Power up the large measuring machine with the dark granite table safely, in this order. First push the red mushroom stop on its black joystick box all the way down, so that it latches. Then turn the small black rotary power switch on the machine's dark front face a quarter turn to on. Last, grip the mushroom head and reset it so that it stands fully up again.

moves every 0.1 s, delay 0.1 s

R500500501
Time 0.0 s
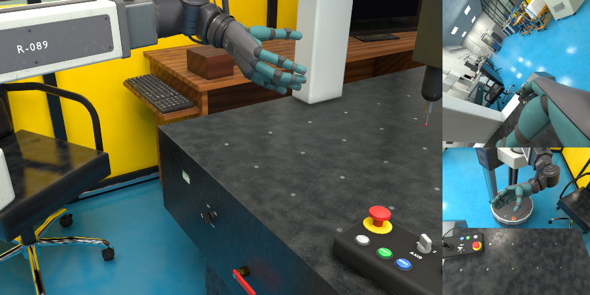C527 R535553443599515502496535406093t515490622i521603619m504605623r487605619l472601598e467539454

R500503501
R500510501e500510500
R500518501e500518500
R500522501e500522500
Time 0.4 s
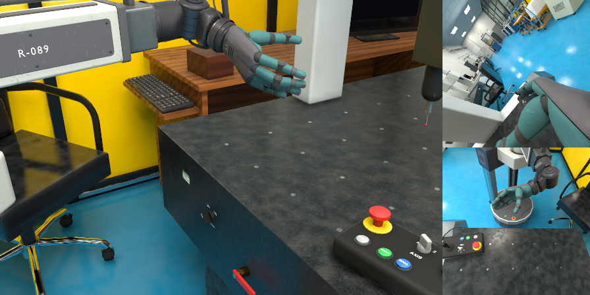C527 R535556443599515502496535406093t515490622i521603619m504605623r487605619l472601598e467541454

R501522501e500522500
R501520501e501520500
R500512501e500513500
hold
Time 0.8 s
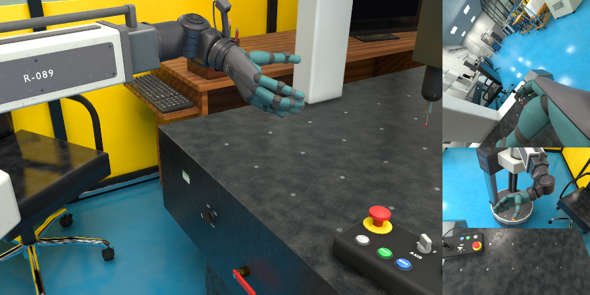C527 R535564443599515502496535406093t515490622i521603619m504605623r487605619l472602598e467550454

hold
hold
hold
hold
R505505497497499503500t500503500i500497501m500497500r500497500l500498501
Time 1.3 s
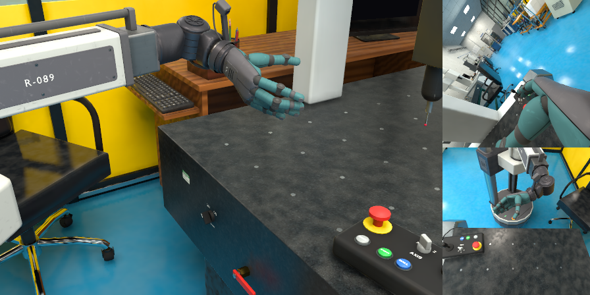C527 R535565443599515502496535406093t515490622i521603619m504605623r487605619l472602598e467552454

R511509493494499506500t500506500i500494502m500493500r500494500l500496502
R516512489492498509500t500509500i500491503m500490500r500491500l500493503
R519514486491497511500t500511500i500490503m500489500r500490500l500494503
R522517483489497513500t500511500i500490502m500489500r500489500
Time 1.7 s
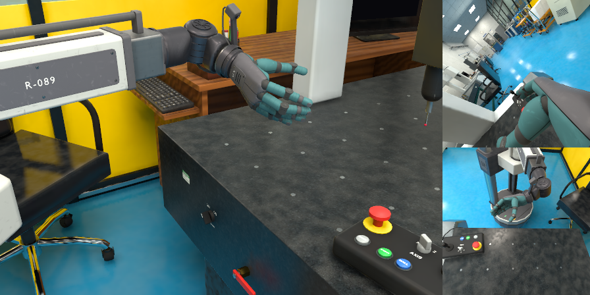C527 R538568441598521502495529405090t515494622i521599620m504600623r488601620l472599600e471553452

R524518483488497514500t500511500i500490501m500489500r500489500l500497502
R524518483488497514500t500510500i500489501m500489500r500489500l500496502
R524518483489497514500t500508500i500489500m500489500r500489500l501493503
R524519483489496514500t500506500i500489500m500489500r500489500l501491503
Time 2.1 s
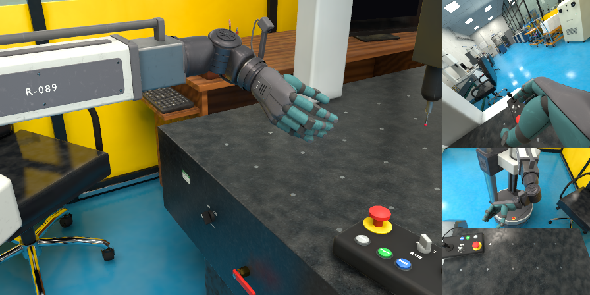C527 R548576433592539501496512401064t515508622i521586623m504587623r488587620l472593603e482556447

R524519483488496514500t500505500i500490500m500493500r500490500l500490503
R524519483488496514500t500505500i500496500m500495500r500495500l500490502
R524518484488496514500t500506500i500497500m500496500r500496500l500490502
R523518484488496514500t500507500l500496501
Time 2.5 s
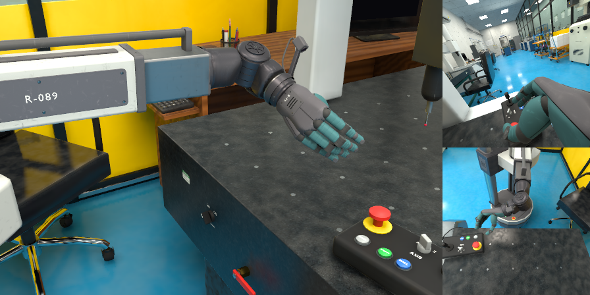C527 R559586425580559497502493400042t515516622i521573623m504575623r488574620l472581607e494560442

R522518485489497514500t500504498i500494499m500497499l500496501
R521519485489497514500t500499500i500499500m500499500l500498500
R520519487489496515500t500501500
R518517489489496513500t500505499i500499500m500499500
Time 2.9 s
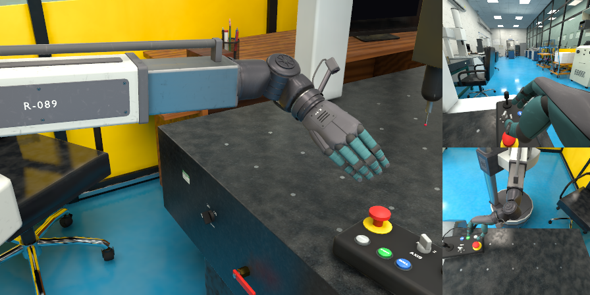C527 R568594417567574490511477403033t515522621i521569623m504571623r488572620l472574608e507564439

R514515492491496511500t501516496i500493499m500496499
R510512494493497509500t500501500i500501500m500501500
R506509496494498507500
R503505499497499504500
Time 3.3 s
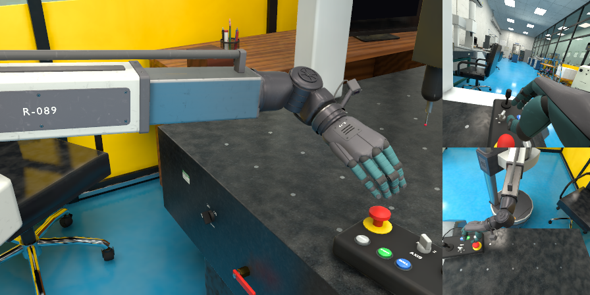C527 R574601413554582482521467408022t516531620i521567622m504569622r488572620l472574608e516568437

hold
R500499501500500500500
hold
hold
hold
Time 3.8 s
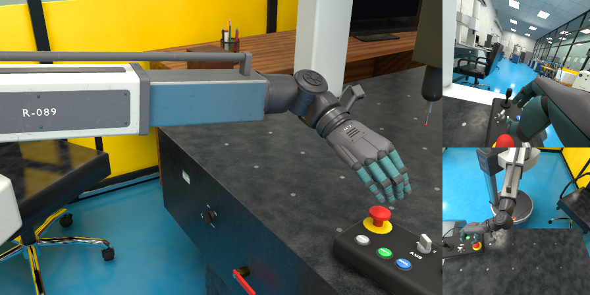C527 R575603412551584481523465409032t515524622i521571623m504572623r488572620l472574608e517569437

hold
R499499503
hold
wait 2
R498507500
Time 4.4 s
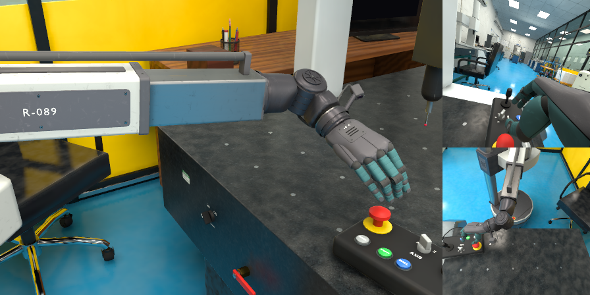C527 R575603413551584481523465409032t515524622i521571623m504572623r488572620l472574608e517569437

R496514500
R496518501
R496519501
R498517501
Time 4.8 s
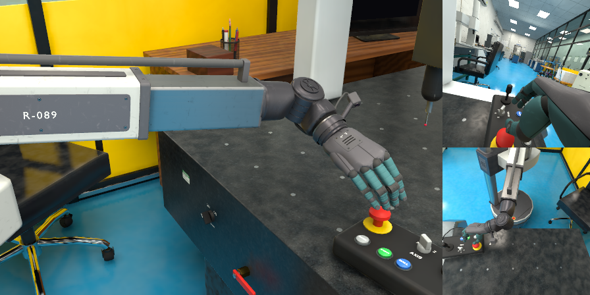C527 R574606412551584481523465409032t515524622i521571623m504572623r488572620l472574608e516573437

R499514501
R500512501
R500511501
R501513500
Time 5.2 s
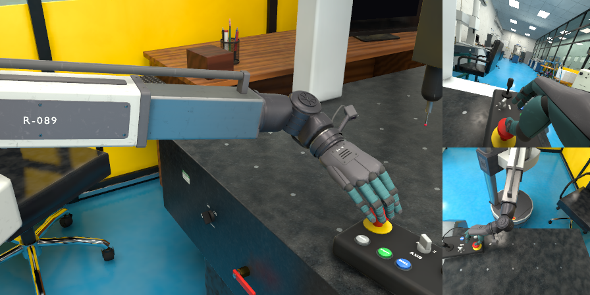C527 R573613412551584481523465409030t517527621i521571623m504572623r488572620l472574608e515578437

R501513500t496493503
R502511499t493489504
R502509499t491485505
Rt491485503
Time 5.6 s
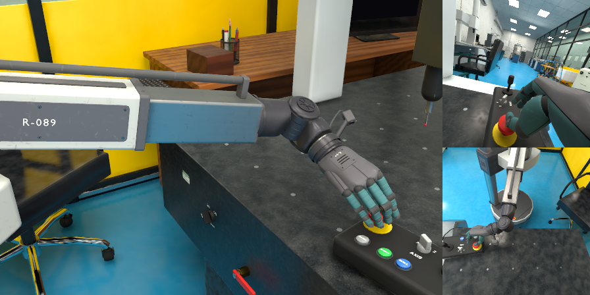C527 R573617412551584481523465409025t519532620i521571623m504572623r488572620l472574608e516581437

hold
R500502501t492485503
R500494500t491483503
R498486501499500500500t491483502
R489483505499499498500t493486501
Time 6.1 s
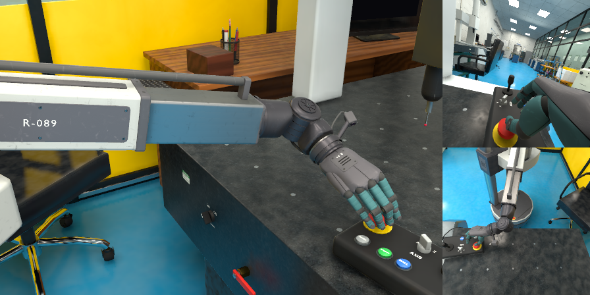C527 R573616412551584481523465409031t515525622i521571623m504572623r488572620l472574608e516580437

R477484510498498495500t500499499
R465488515498497493500t505508499
R457494519498497492500t506510499
R452500521497496492500
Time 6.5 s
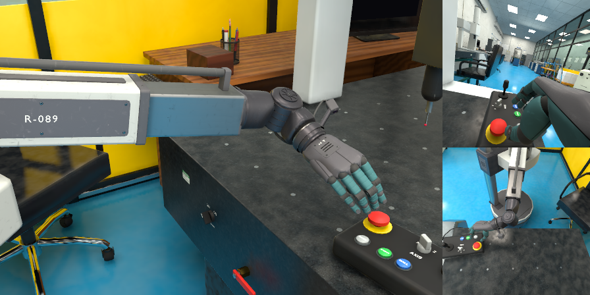C527 R565609416557580481523462410040t511516623i521571623m504572623r488572620l472574608e504577439

R451505522497496492500
R450508523498496492500
R450510523499496493500
R451512523499496494500
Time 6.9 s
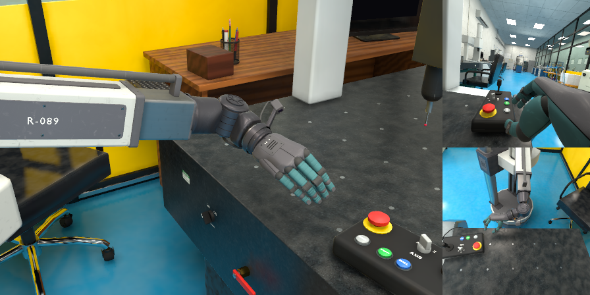C527 R544610425567572482523456413034t515523622i521571623m504572623r488572620l472574608e481582444

R452514523498496494500
R452517524498495493500
R453518524499495493500
R454521525499495494500
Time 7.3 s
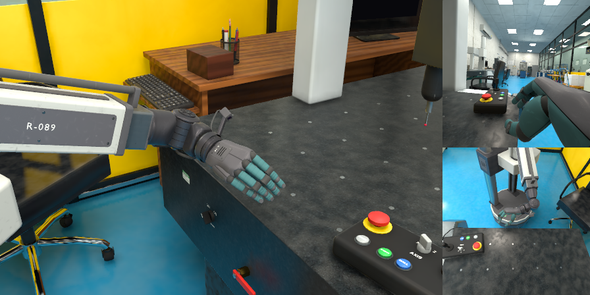C527 R525615433574565484524452416034t515523622i521571623m504572623r488572620l472574608e459590448

R456523526499495494500
R458526526498494494500
R460529526499494494500
R463532528499494493500
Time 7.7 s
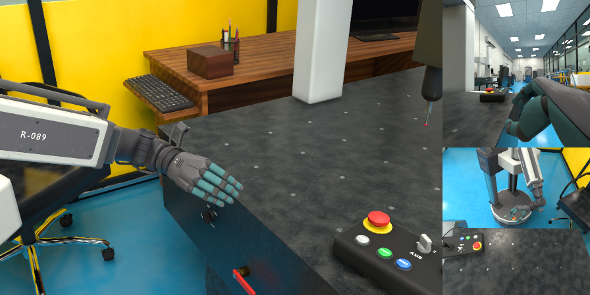C527 R504624445583555490526447419033t515523622i521571623m504572623r488572620l472574608e440602453

R466535529499494493500
R469538530499494493500
R472540531499493493500
R477541532499493492500
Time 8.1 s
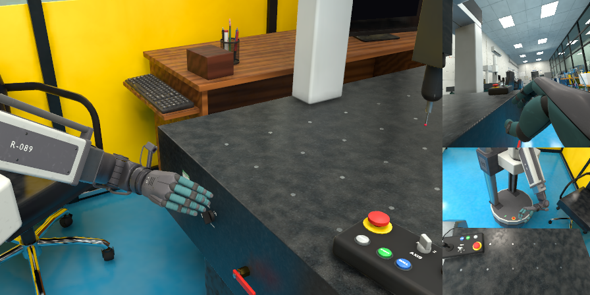C527 R489638456589545498527443422033t515523622i521571623m504572623r488572620l472574608e426618460

R481543532499493492500
R488542530499494492500
R494538527500495493500
R499531523500495494500
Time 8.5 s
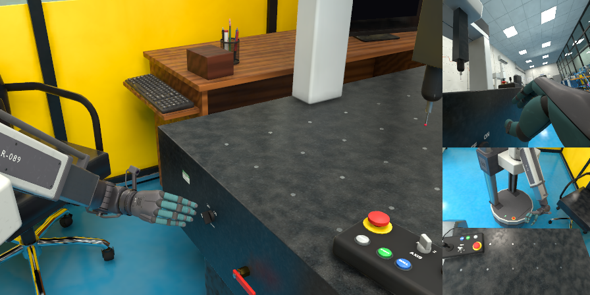C527 R480655469594533506526439426033t515523622i521571623m504572623r488572620l472574608e419640468

R502524517500496496500
R502513509500498498500
hold
hold
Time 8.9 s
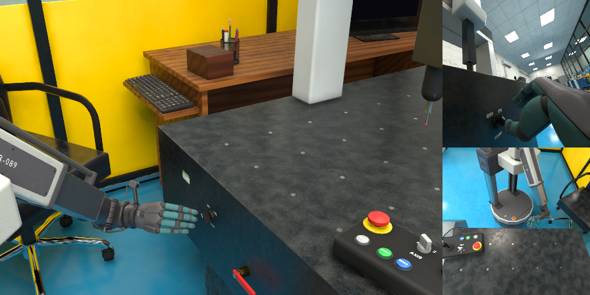C527 R480664477596526511526437427033t515523622i521571623m504572623r488572620l472574608e419653473

R501500501
hold
hold
R501501500
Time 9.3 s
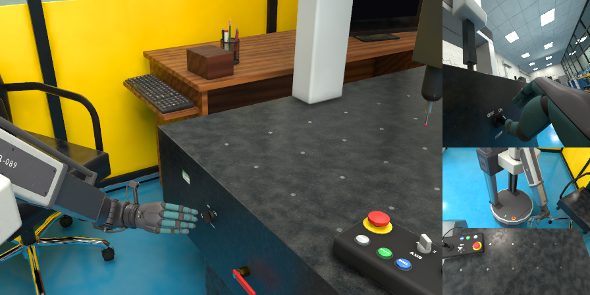C527 R480665477596527511526437427033t515523622i521571623m504572623r488572620l472574608e419653473

hold
R501501500
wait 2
R508503503t500502500i500499500m500498500r500497500
R516507506t500505500i500496500m500495500r500494500l500497500
R518508507t500505500r500494500
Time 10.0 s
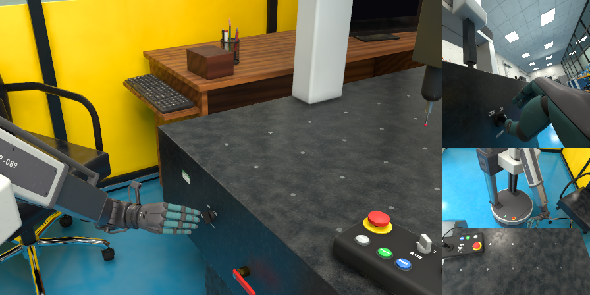C527 R482665477596527511526437427033t515523622i521571623m504571623r488571620l472574608e420654474

R514506507t500505500i500495500m500495500r500494500l500497500
R509503505t500505500i500495500m500495500r500494500l500496500
R505501503t500505500i500495500m500495500r500494500l500495500
Rt500505500i500495499m500495500r500494500l500495500
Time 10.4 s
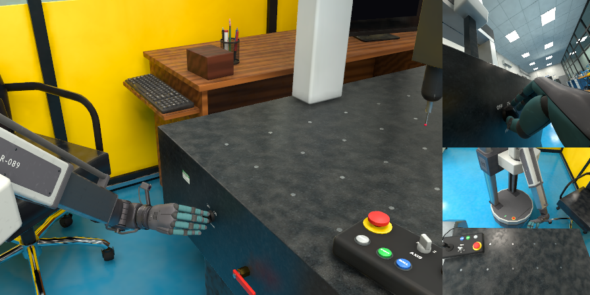C527 R488668480596527511526437427019t515530622i521565623m504564623r488562620l472569608e425656476

Rt500505500i500495499m500495500r500494500l500495500
Rt500505500m500495500r500494500l500495500
Rt500500499i500499500m500495500r500494500l500494500
Rt500500499m500500499l500494500
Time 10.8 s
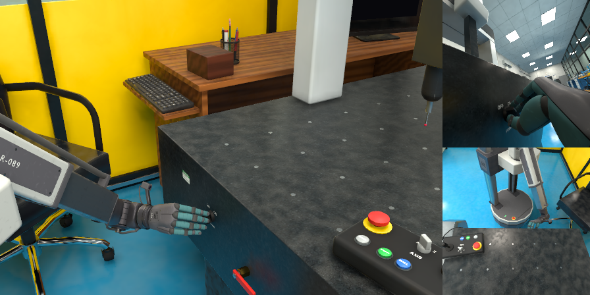C527 R488668480596527511526437427012t515533623i521559622m504560624r488555620l472562608e426656477

Rl500494499
R501501501i500497499m500501499l500494499
R501501501501500500500i500496499
R501500500508500503500l500499500
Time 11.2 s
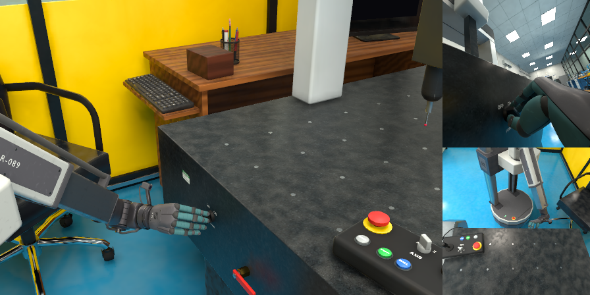C527 R488668480596527511526437427011t515533622i521558622m504561623r488552620l472555607e426656477

R501499499515500505500t501506499i500504501m500499500r500505500l500504501
R501499499518500506500t503519493i499497499m500495498
R501499499519500507500t505531485i499490496m500491496
R502499498519500507500t506534482i499486495m501490495
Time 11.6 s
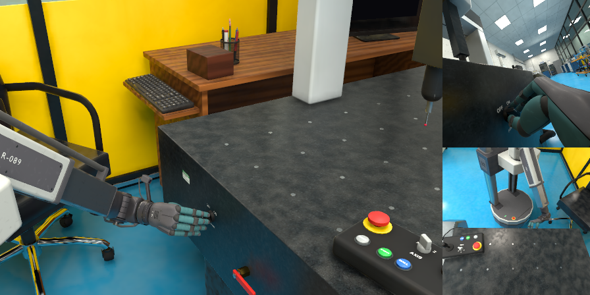C527 R488668480594530517530456415011t513533622i521557622m504562623r488556620l472558608e426651477

R502499497519500507500
R502500498519500507500t508528485m500488495
R501500497519500507500
R501500497519500507500m500487495
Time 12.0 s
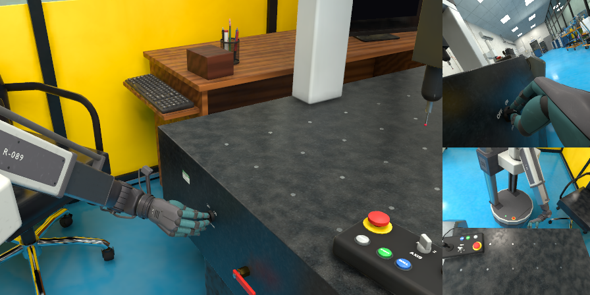C527 R488667480590534527533485407004t511539620i520555621m504562623r488557620l472558608e426642475

R502500497518500507500
R502501497518500507500
R502501497519501507500
R502501497519501507500i500488496m500489496
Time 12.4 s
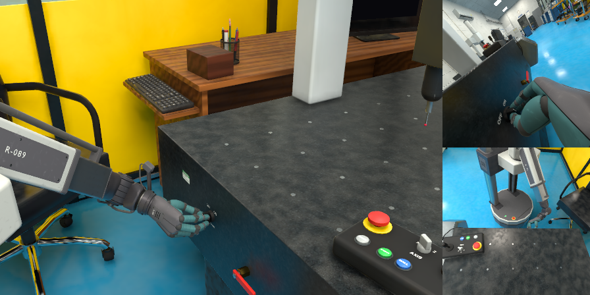C527 R488667479587534536533514407004t512539620i520555621m504561623r488557620l472558608e426634471

R502501497519500507500
R502501497519500506500
R502502497519500506500
R502502497518500507500
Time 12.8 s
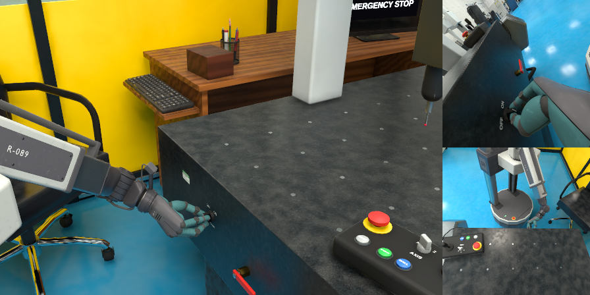C527 R488667479584531544531539413004t511538620i521554621m504561623r488557620l472558608e428628465

R502502497519500507500
R502502497519500507500
R502503497519500507500
R502503497518500506500
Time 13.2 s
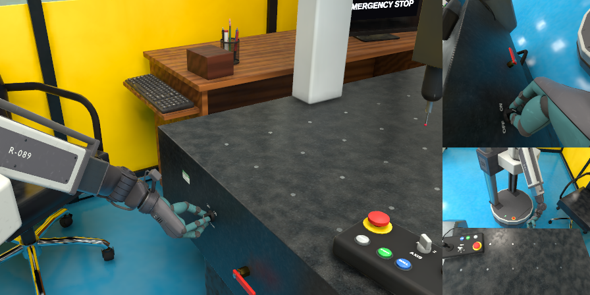C527 R489667479581525553525567430004t511538620i522554621m504560623r488557620l472558608e429623458

R502503497518500506500
R501503498519500507500
R501503498518500506500
R501503498511500504500t507529485m501492497
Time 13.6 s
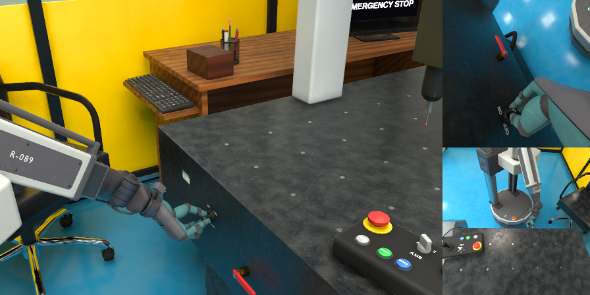C527 R489668478579518559517586451004t512538620i522554621m504559623r488557620l472558608e431621451

hold
hold
Rt506523490i499492497m500493497
R500501498t502508497i500497499m500498499
R499501498t500499500i500501500m500501500
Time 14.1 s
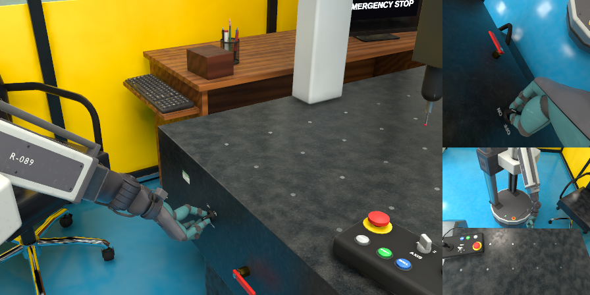C527 R489668478578516560515589457004t511538621i521554621m505560623r488557620l472558608e432620448

R498501497r500501500l500501500
R495500496t501500499i500501500m500501500r500502500l500502500
R492498495t501501499m500502500r500502500l500502500
R491497494498500498500t501499499i500503501m500503500r500504500l500504500
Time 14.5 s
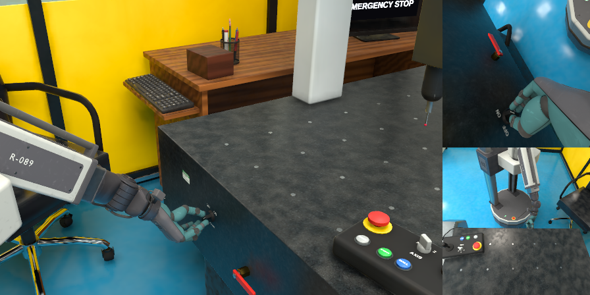C527 R487668477579516560515589457008t511535621i522555621m505561623r488558620l472559608e431620447

R491495494496501496500t501494500i500508502m500506500r500507500l500507500
R493493494493503494500t502491501i500512502m499509500r500507499l500508500
R494491494490505493500t503489501i499513501m499511500r500507499l501508500
R495488493487505491500t503489501i499513500m499511500r500509500l500512499
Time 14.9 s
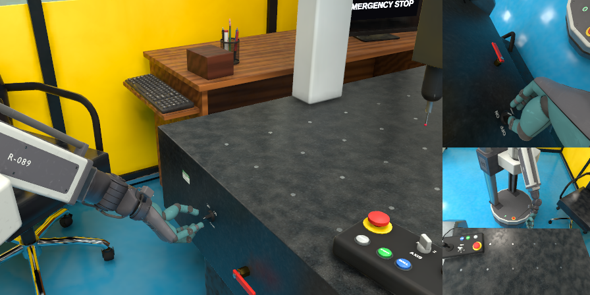C527 R484665474580515558519586452019t512531621i522562623m505567623r488564620l472566608e426619446

R496485492486505489500t502489501i500512500m500511500r500511500l500512499
R498483491486506488500t501488501i500511500m500511500r500512500l500512498
R500482490486506488500t500490500i500510500m500509500r500512500l500509498
R502481489486505489500i500506500m500505500l500506498
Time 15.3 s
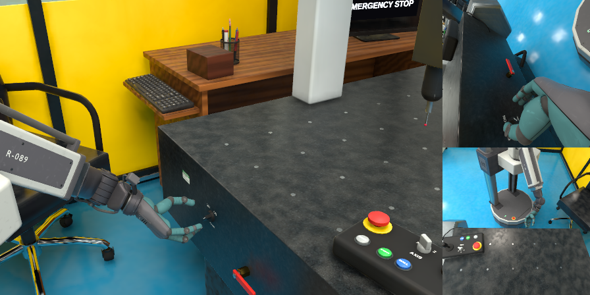C527 R482659470587513548526571434047t515517622i521578623m504581623r488576619l472579607e421619450

R504479489486504489500m500501500
R506477489486504488500t500499500m500499500
R508476488486505488500
R510476487485505489500m500499500
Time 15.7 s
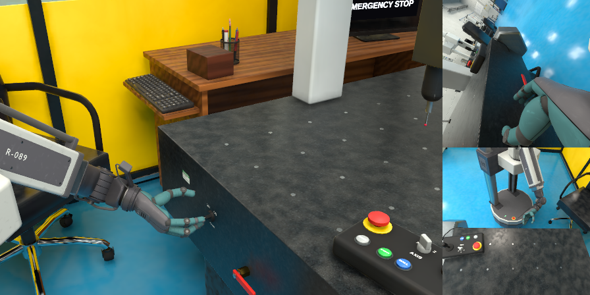C527 R484648464592506540532547418058t515511622i521584623m504585623r488584619l473585605e420619452

R512475487485504489500
R515473487485503489500
R517473486485503489500
R520473486485502489500
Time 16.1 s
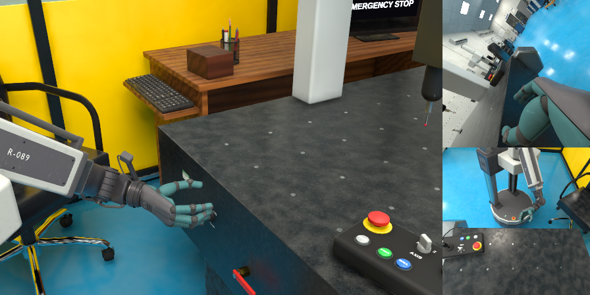C527 R489638458594500535533526409058t515511622i521584623m504585623r488584619l473585605e423618451

R523472485484501490500
R529472484483500490500
R534473484483499491500
R540476484483497493500
